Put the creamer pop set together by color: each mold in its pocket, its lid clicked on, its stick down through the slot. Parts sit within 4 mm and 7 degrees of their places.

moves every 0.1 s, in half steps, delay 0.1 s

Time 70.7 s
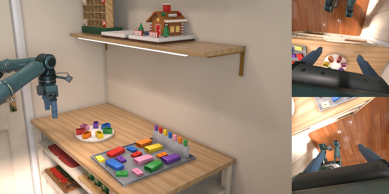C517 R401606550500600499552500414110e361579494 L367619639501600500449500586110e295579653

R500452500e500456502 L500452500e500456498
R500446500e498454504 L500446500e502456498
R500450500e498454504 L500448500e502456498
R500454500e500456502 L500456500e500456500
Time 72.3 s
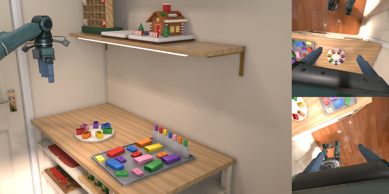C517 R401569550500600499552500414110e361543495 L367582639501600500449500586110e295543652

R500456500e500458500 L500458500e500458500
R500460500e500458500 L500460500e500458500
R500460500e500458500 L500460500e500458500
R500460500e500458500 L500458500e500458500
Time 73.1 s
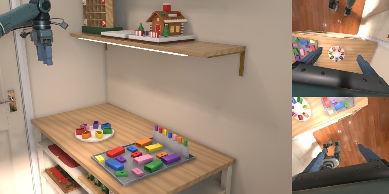C517 R401553550500600499551499414110e361526494 L367566639501600500449500586110e295527653

hold
hold
hold
R500498500
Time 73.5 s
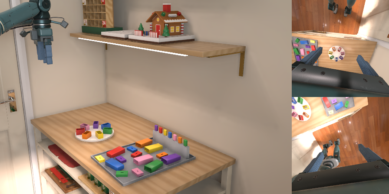C517 R401553550500600499552500414110e361526494 L367566639501600500449500586110e295527653

B501499499
B503496498
B506492496
B509488494
B512484492
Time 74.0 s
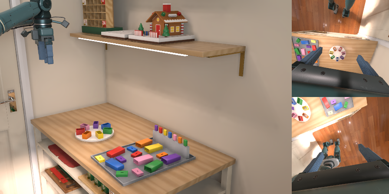C517 R403553548500600499551499414110e362526493 L370566637501600500450500587110e297527652

B515480491
B518477489
B520474487
B522471485
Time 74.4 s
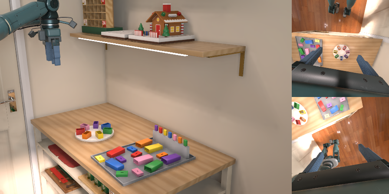C517 R414553539500600499548499412110e372526485 L384566630501600500453500588110e313527646

B523468484
B525466483
B527464482
B528463482
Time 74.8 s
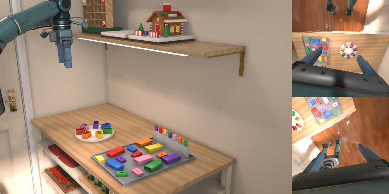C517 R429553526500600499543499410110e384526473 L404566617501600500457500591110e334527637

B529461481
B530460480
B530459480
B530460480
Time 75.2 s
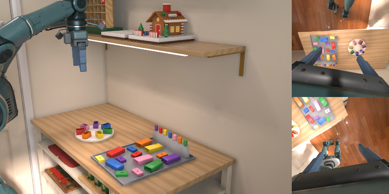C517 R446553509500600499538500408110e398526459 L426566602501600500463500593110e357527626

B530460480
B529461480
B528461481
B527463482
